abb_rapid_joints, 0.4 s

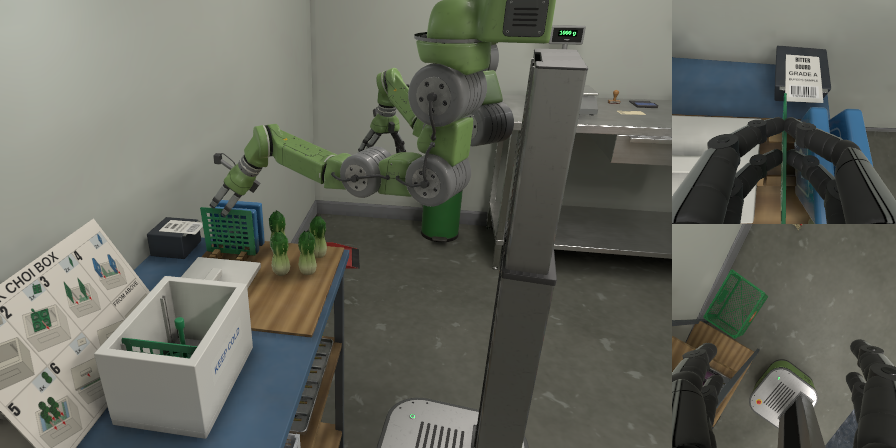R joints 46 -32 88 58 131 133 -134, 361 -486 186, 10 -11 -99, -77 -64 -1, 126, tips 18 -74 147, 18 74 147, -18 74 147, -18 -74 147. L joints -20 2 67 31 7 -76 142, 689 38 172, 61 2 -79, 12 -99 7, 0, tips 18 6 147, 18 -7 146, -18 -7 146, -18 9 147. Torso joints 818. Base. Camera -26 1199 759, 28 -86 -44, -95 -31 -1
T_ROB_R: MoveAbsJ [45.9,-32.4,88.1,57.9,131.3,132.7,-134.3], vmax, fine, tool0;
T_ROB_R: g_MoveTo 126.1;
T_ROB_R: Set_thumb [18.4,-73.8,146.7];
T_ROB_R: Set_index [18.4,73.7,146.7];
T_ROB_R: Set_middle [-18.4,73.7,146.7];
T_ROB_R: Set_ring [-18.4,-73.7,146.7];
T_ROB_L: MoveAbsJ [-19.8,1.7,66.7,31.3,7.0,-76.3,141.5], vmax, fine, tool0;
T_ROB_L: g_MoveTo 0.0;
T_ROB_L: Set_thumb [18.5,6.1,146.5];
T_ROB_L: Set_index [18.4,-6.6,146.3];
T_ROB_L: Set_middle [-18.4,-7.2,146.4];
T_ROB_L: Set_ring [-18.4,9.0,146.6];
Set_torso [817.6];
Set_base [0.0,0.0,0.0];

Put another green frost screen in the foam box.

T_ROB_R: Set_index [18.4,73.6,146.7];
T_ROB_L: MoveAbsJ [-17.2,-3.0,75.4,34.4,12.5,-84.2,139.5], vmax, fine, tool0;
T_ROB_L: Set_thumb [18.4,3.1,145.2];
T_ROB_L: Set_index [18.4,-2.3,144.3];
T_ROB_L: Set_middle [-18.4,-2.6,144.3];
T_ROB_L: Set_ring [-18.4,4.3,144.9];
Set_base [0.2,0.1,0.0];
